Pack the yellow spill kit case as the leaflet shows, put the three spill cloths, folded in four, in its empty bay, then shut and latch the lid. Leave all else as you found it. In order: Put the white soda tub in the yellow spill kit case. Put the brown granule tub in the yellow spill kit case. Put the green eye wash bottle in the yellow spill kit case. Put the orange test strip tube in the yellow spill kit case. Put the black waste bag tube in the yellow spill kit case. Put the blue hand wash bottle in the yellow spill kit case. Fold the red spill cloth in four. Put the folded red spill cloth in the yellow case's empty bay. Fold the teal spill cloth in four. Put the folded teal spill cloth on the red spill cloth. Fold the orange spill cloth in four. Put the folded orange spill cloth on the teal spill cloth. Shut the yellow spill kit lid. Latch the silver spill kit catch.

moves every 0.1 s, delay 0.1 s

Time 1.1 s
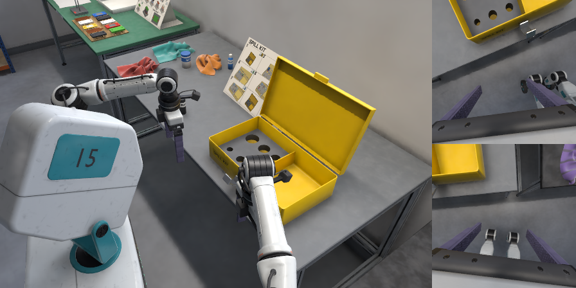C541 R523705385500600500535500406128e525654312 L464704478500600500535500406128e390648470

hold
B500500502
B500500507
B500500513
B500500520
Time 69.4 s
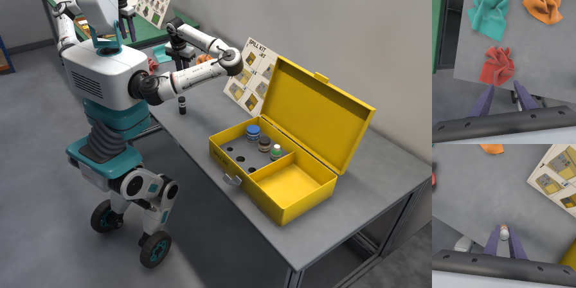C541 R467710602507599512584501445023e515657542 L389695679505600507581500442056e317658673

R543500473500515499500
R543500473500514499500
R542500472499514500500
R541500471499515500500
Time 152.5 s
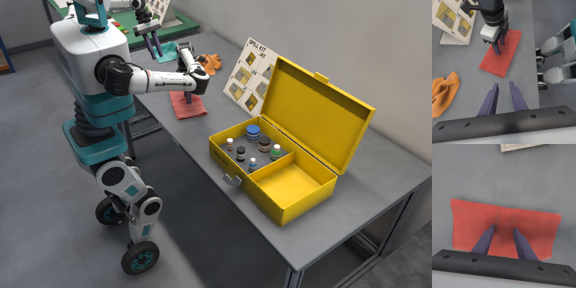C541 R465747618500600500524500403051e482678545 L427709656530591470428500430031e332653681

hold
R500502500500500500495
hold
hold
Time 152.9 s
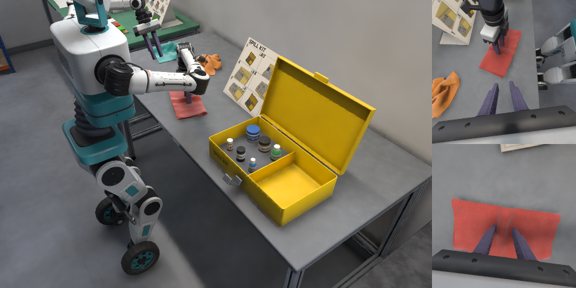C541 R465747618500600500524500403047e482678545 L427709656530591470428500430031e332653681

hold
R500501500499500500494
hold
hold
hold
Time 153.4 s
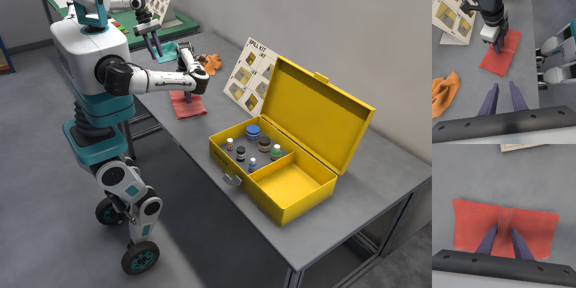C541 R465747618500600500524500403041e481677545 L427709656530591470428500430031e332653681

R500501499500500500495
hold
hold
hold
R500502500500500500494
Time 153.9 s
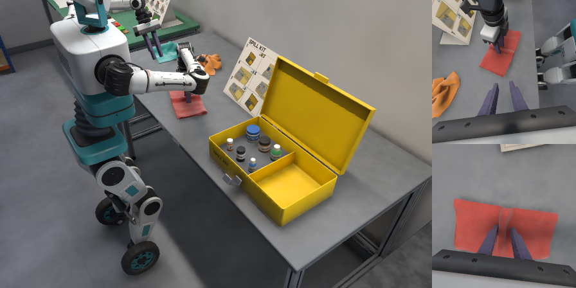C541 R465747618500600500524500403036e482677545 L427709656530591470428500430031e332653681

hold
hold
hold
R500501499500500500495
hold
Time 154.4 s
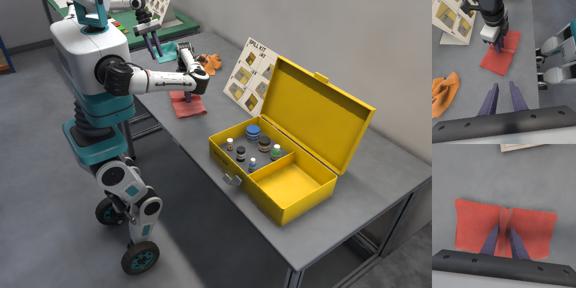C541 R465747618500600500524500403030e482678545 L427709656530591470428500430031e332653681

hold
hold
R500502500500500500493
hold
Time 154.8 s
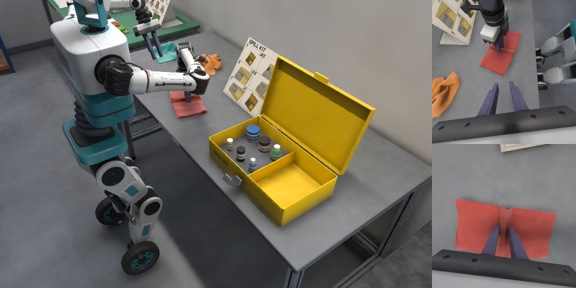C541 R465747618500600500524500403020e482678545 L427709656530591470428500430031e332653681

hold
hold
R500501500500500500495
hold
hold
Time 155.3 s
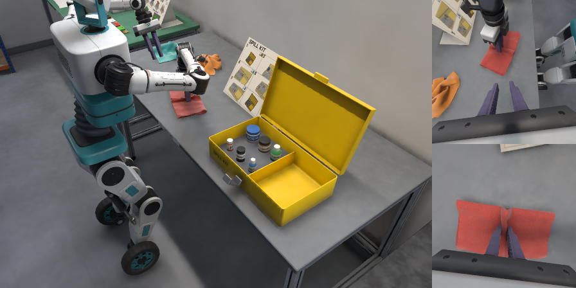C541 R465747618501600500524500403017e482678545 L427709656530591470428500430031e332653681

hold
R500502500500499501492
R500502500500499501492
R500502500500500500497
hold
R500502500500500500493
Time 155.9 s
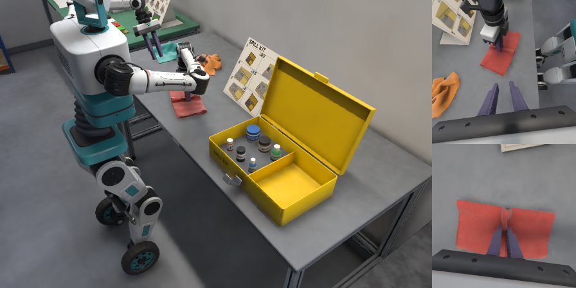C541 R465747618500600500525500403013e482678545 L427709656530591470428500430031e332653681

R500502500500500500493
R500502500500500500493
hold
R500502500500500500494
R500502500500500500494
R500502500500500500494
hold
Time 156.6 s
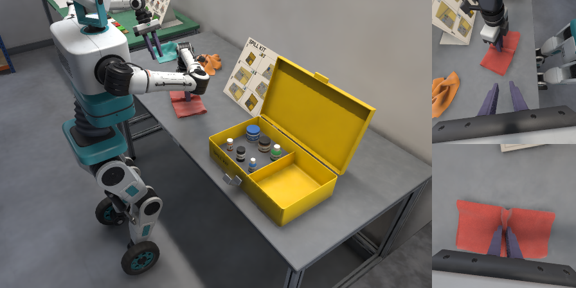C541 R465747618500600500525500403012e482678545 L427709656530591470428500430031e332653681

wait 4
R500496500
R500490499
R500483499
R500478500
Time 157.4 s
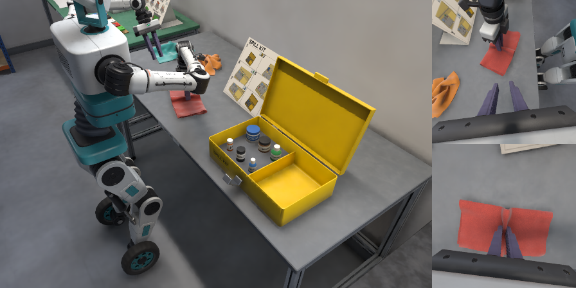C541 R465744618500600500525500403011e482677545 L427709656530591470428500430031e332653681

R500475500
R500474500
R500471500
R500467500e503481504
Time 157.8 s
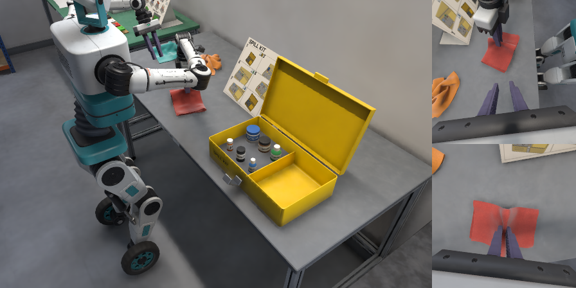C541 R465733618500600500525500403011e483672545 L427709656530591470428500430031e332653681

R500464500e503479504
R500462500e503479502
R502462496e504478500
R504463491e507470495
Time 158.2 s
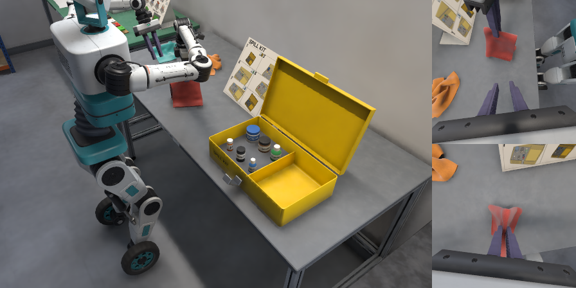C541 R465717618500600500525500403011e485664546 L427709656530591470428500430031e332653681

R506465484500504500500e511462487
R509466478500508499500e512460478
R511470472500510498500e511468475
R512473468499511498500e510476472
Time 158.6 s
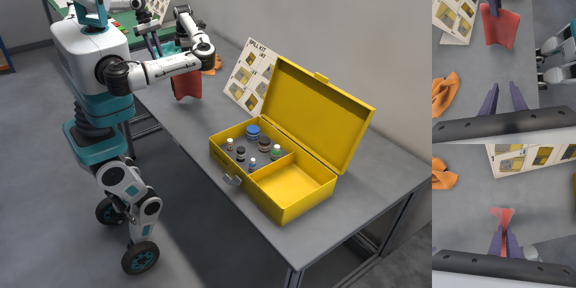C541 R468701610502600501517501401011e489649540 L427709656530590469428500430031e332653681

R513475466499511499500e509476468
R513476468500510499500e507478468
R510482475500507499500e504485476
R506488484499505499500e501488486
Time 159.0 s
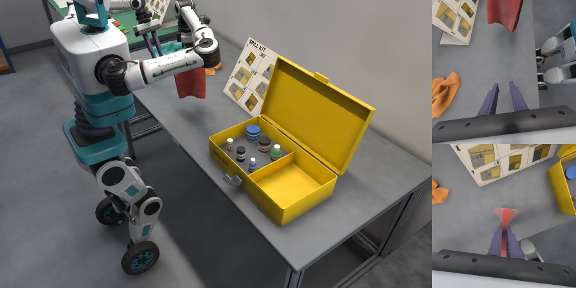C541 R473690596505600501502501400011e493638527 L427709656530590469428500430031e332653681

R503494493e500491493
R501498498
hold
hold
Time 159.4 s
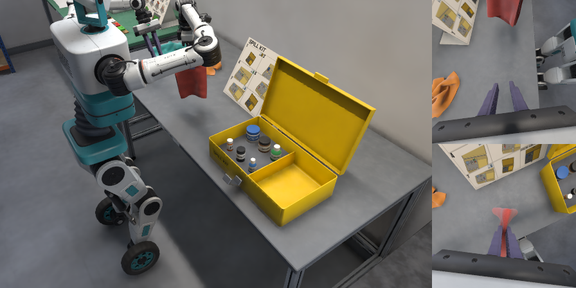C541 R475688593505600500499500400011e493635523 L427709656530591470428500430031e332653681

hold
hold
hold
hold
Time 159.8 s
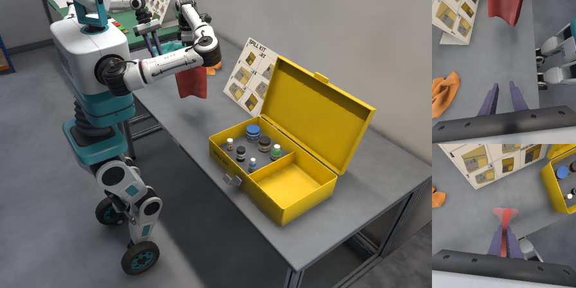C541 R475688593505600500499500400011e493635523 L427709656530591470428500430031e332653681

hold
hold
hold
hold
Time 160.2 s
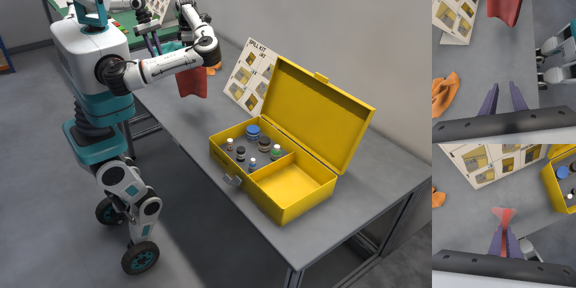C541 R475688593505600500499500400011e494635523 L427709656530591470428500430031e332653681

hold
hold
hold
hold
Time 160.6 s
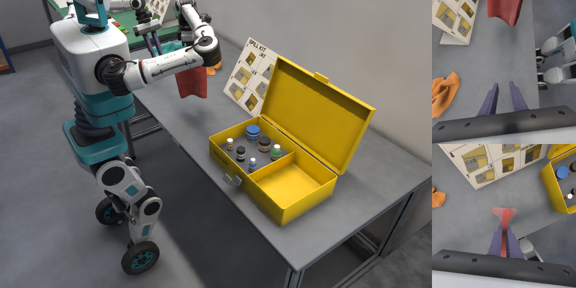C541 R475688593505600500499500400011e494635523 L427709656530591470428500430031e332653681

hold
hold
hold
hold
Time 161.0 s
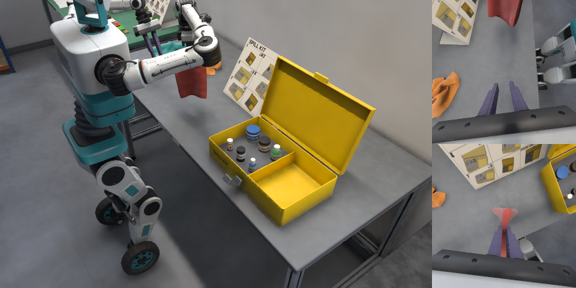C541 R475688593505600500499500400011e494635523 L427709656530591470428500430031e332653681

hold
hold
hold
hold
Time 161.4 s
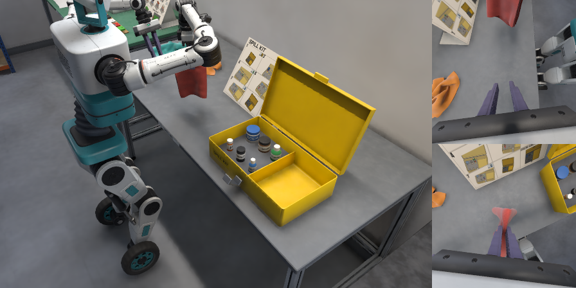C541 R475688593505600500499500400011e494635523 L427709656530591470428500430031e332653681

hold
hold
hold
hold
hold
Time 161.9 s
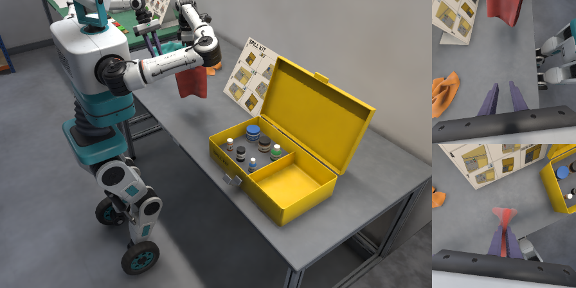C541 R475688593505600500499500400011e494635523 L427709656530591470428500430031e332653681

R501500498
R505499490500503500500
R511497480500505500500
R518495469500507500500
R522494461500509500500
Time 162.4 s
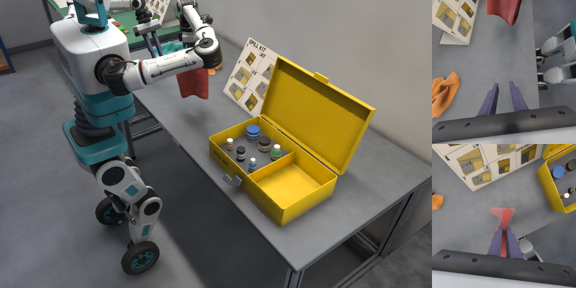C541 R478688587505600500494500400011e495635514 L427709656530590470428500430031e332653681

R524494457500510500500e501500454
R524494457499510500500e496492454
R524493458499510500500e493492456
R524493458499510500500e493500459
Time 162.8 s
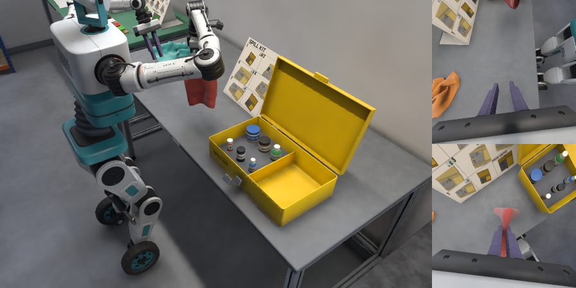C541 R487685570505600500481501402011e495634498 L427709656530590469428500430031e332653681

R524494458499509500500e492505461
R525496458500509500500e490506463
R526497459501510499500
R527497460503510498500
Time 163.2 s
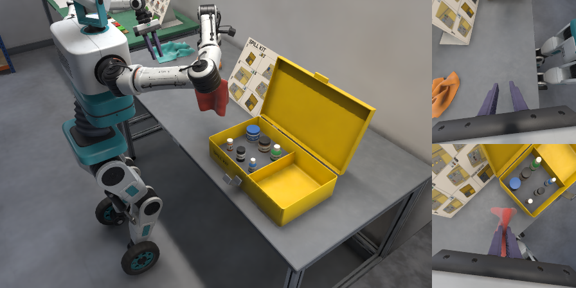C541 R498683552505600499467501406010e491636481 L427709656530590469428500430031e332653681

R528499460504509497500
R529500461504509496500
R530500461504510496500
R529500461504510497500
